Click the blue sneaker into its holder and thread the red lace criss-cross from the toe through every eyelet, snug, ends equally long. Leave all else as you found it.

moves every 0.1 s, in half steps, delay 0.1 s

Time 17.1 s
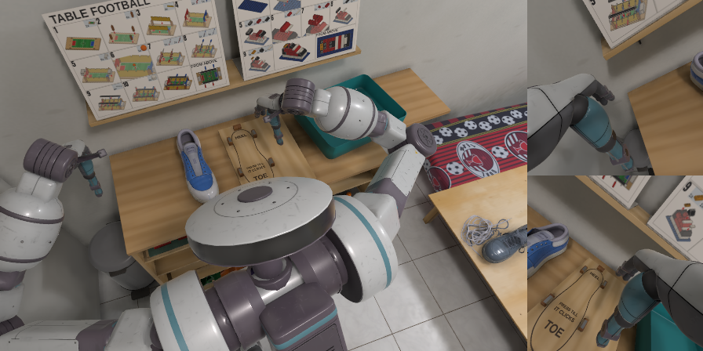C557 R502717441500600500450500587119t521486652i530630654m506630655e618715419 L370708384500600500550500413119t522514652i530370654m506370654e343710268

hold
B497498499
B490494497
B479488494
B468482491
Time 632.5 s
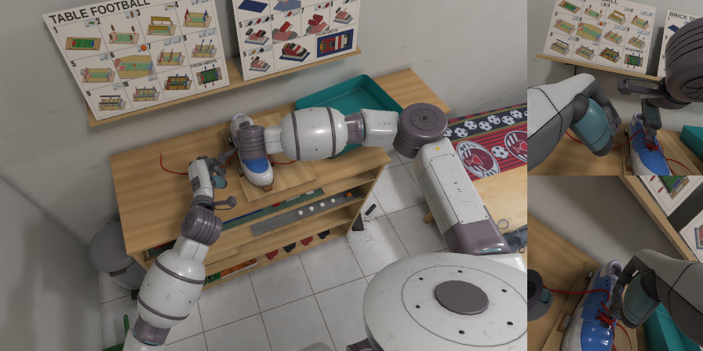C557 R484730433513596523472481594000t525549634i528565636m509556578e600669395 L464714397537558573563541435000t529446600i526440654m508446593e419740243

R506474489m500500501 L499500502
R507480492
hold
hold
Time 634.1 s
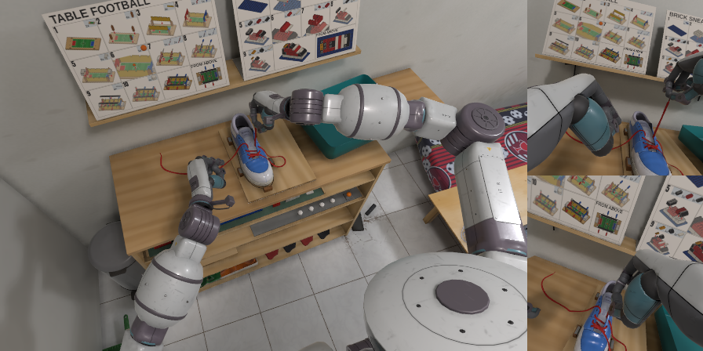C557 R492699429467594504462483591000t525550634i528565636m509556578e634669396 L464713397538558572563541434000t529446600i526440654m508446593e418739242

R500432489495498513500i501495497e514484497
R504436489494498511500e514484497
R504432489494498511500e512478496
R504432489494498511500
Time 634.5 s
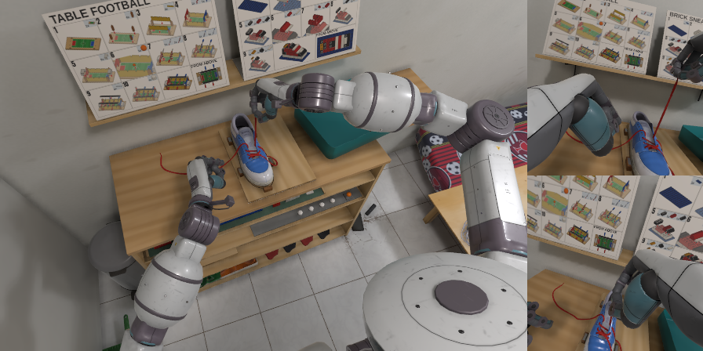C557 R492685426459591500462483591000t525549634i528565636m509556578e638665395 L464714397538558572563541434000t529446600i526440654m508446593e418739242

R502430488496498511500
R502434488496498511500
R500434487496498511500
R501438490494498511500m500500501e506482496
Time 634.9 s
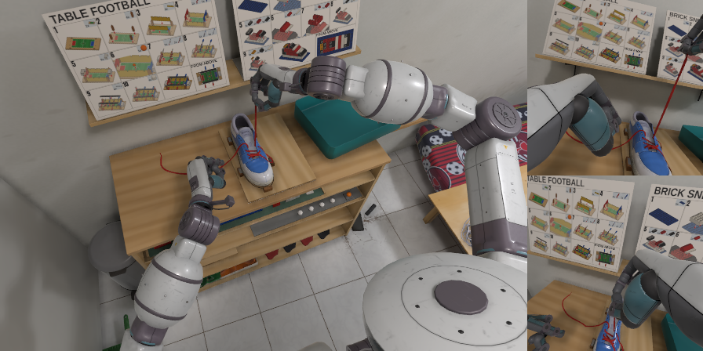C557 R492670423452587496462483591000t525549634i528565636m509556578e639662394 L464713397538558572563541434000t529446600i526440654m508446593e418739243

R500460494e505488498
Re504494499
R500502500
hold
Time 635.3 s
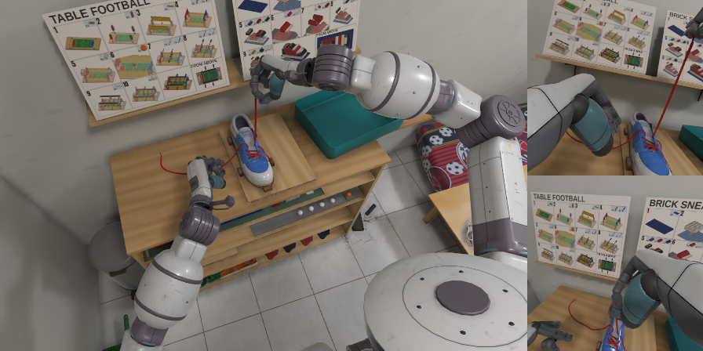C557 R492663422449586494462484591000t525549634i528565636m509556579e640659394 L464713397538558572563541434000t529446600i526440654m508446593e418739242

hold
hold
R500500500
R501488498499500502500
R500462494
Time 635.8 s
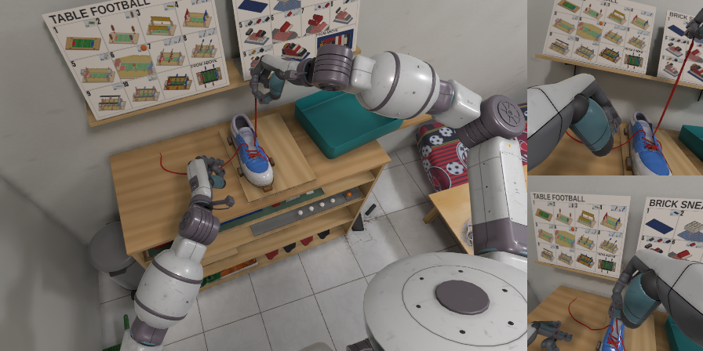C557 R492663422448586494462484591000t525549634i528565636m509556579e640659394 L464713397538558572563541434000t529446600i526440654m508446593e418739242

R501438490499500502500e496464494
R501428485499498502500
R501428485 L501500498
R500430487499500502500
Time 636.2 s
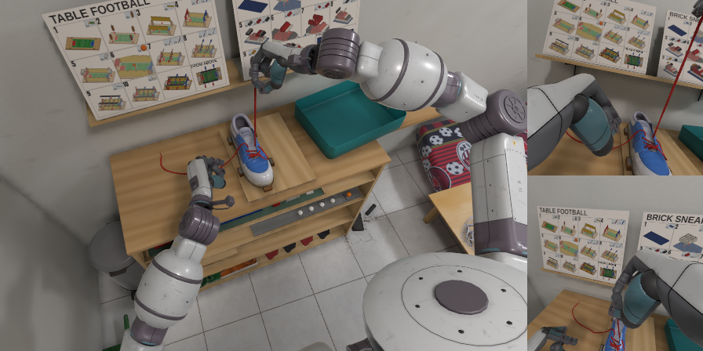C557 R492651420447585493462484591000t525549634i528565636m509556579e639654393 L464713397538558572563541434000t529446600i526440654m508446593e418739243

R501432490
R502432488499500502500e494464492
R502438488
R501452490
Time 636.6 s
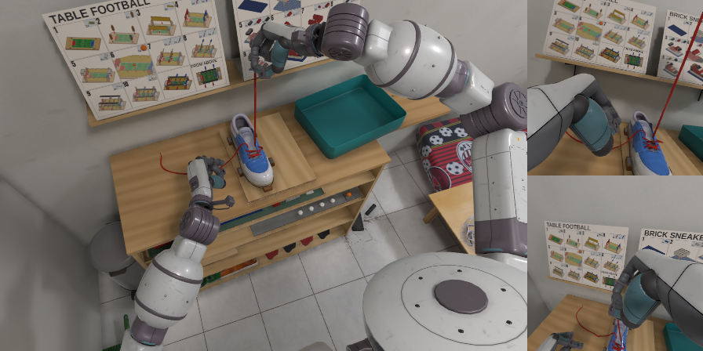C557 R493636417446584493462484591000t525549634i528565636m509556579e637647392 L464714397538558572563541434000t529446600i526440654m508446593e418739242

R500466494
R499472497
R501478498
hold
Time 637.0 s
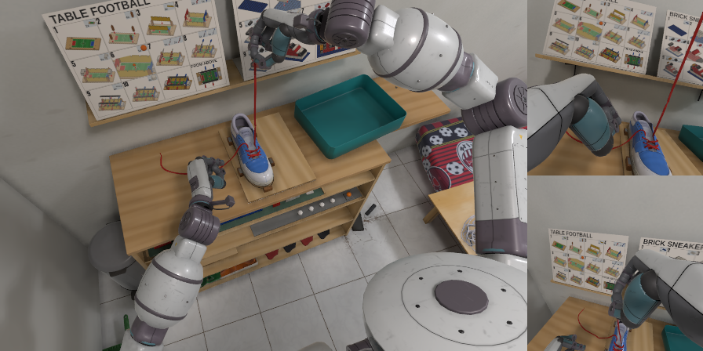C557 R493629416446584493462484591000t525549634i528565636m509556579e635643391 L464714397538558572563541434000t529446600i526440654m508446593e418739242

R501496498499500502500
hold
hold
hold
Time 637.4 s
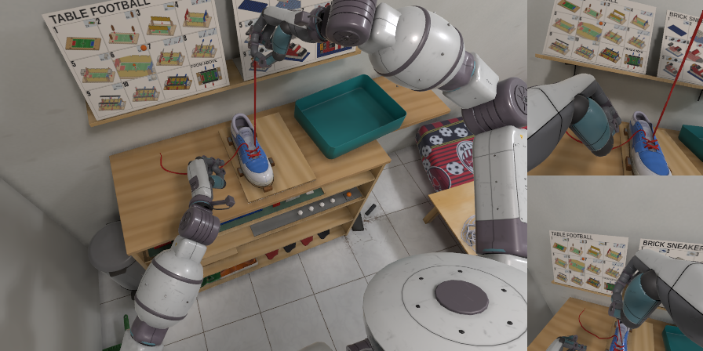C557 R493628416445583492462484591000t525549634i528565636m509556579e635642391 L464714397538558572563541434000t529446600i526440654m508446593e418739242

hold
hold
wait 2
R500496500
R501492498
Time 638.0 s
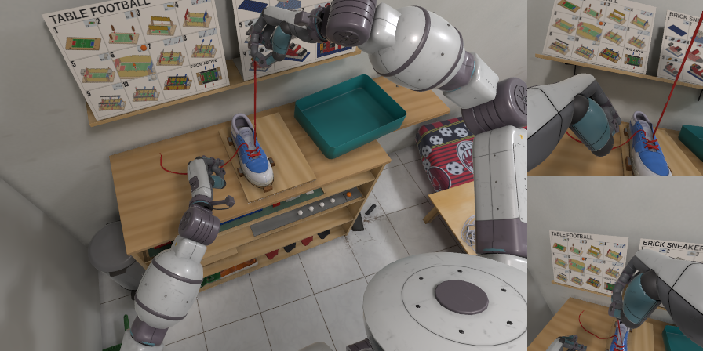C557 R493628416445583492462484591000t525549634i528565636m509556579e635643391 L464714397538558572563541434000t529446600i526440654m508446593e418739242

R501488498
R499488497
hold
hold
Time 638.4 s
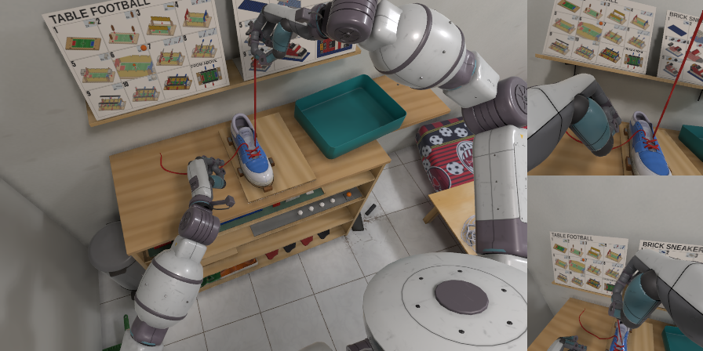C557 R493626415445583492462484591000t525549634i528565636m509556579e634642391 L464714397538558572563541434000t529446600i526440654m508446593e418739242

hold
hold
R500498500
hold
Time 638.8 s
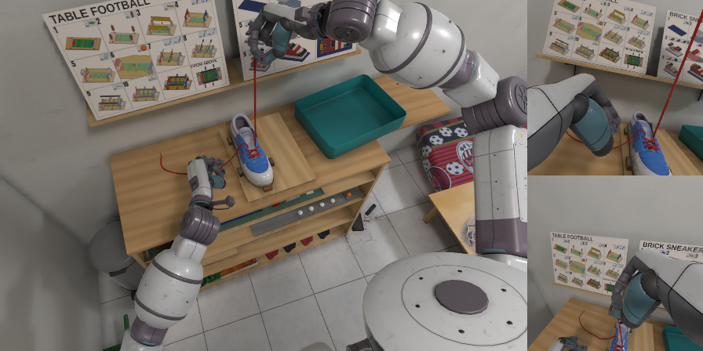C557 R493626415445583492462484591000t525549634i528565636m509556579e634641391 L464714397538558572563541434000t529446600i526440654m508446593e418739242

hold
hold
hold
hold
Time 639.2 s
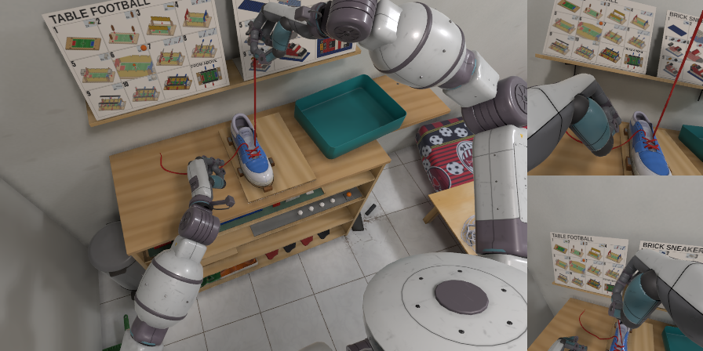C557 R493626415445583492462484591000t525549634i528565636m509556579e634641391 L464714397538558572563541434000t529446600i526440654m508446593e418739242

hold
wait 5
Lt500499506i499491503
Lt498506530i496470505
Lt495533551i496451504
